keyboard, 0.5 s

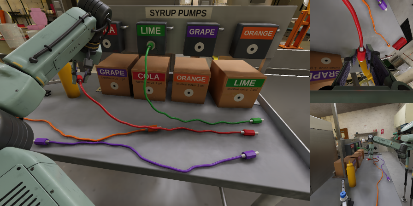R -285 230 496, -49 86 15, -81 -39 -43, 24. Camera 429, 0 57 82, 100 0 0

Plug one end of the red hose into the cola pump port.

> d32 r53 w49 k2 e19 j8 x24
